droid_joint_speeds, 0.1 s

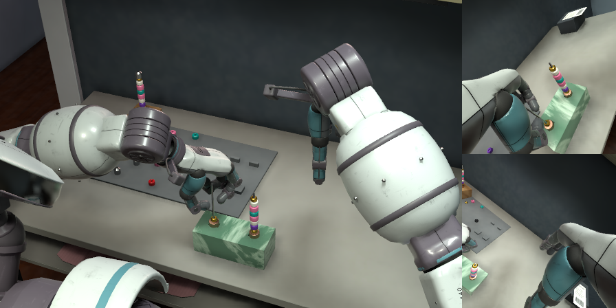R joints 97 78 -22 125 -99 98 -140, 590 -403 306, 0 0 -100, 100 0 0, 119, tips 21 -14 152, 30 130 154, 6 130 155. L joints 110 19 -70 120 52 -88 53, 607 -176 108, 1 -1 -100, -77 64 -2, 6, tips 24 -39 133, 26 -78 135, 9 -54 88. Torso joints 270. Base. Camera -407 -519 1071, 76 22 -61, 26 -96 -3

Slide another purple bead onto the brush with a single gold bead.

[0.00, 0.00, 0.00, 0.00, 0.00, 0.00, 0.00, 0.00, 0.000, 0.000, 0.000, 0.000, 0.000, 0.000, 0.000, 0.000, 0.000, 0.08, -0.03, 0.08, -0.01, 0.11, -0.08, -0.01, 0.94, 0.000, 0.000, 0.000, 0.000, 0.000, 0.000, 0.000, 0.000, 0.000, 0.000, 0.000, 0.000, 0.00]
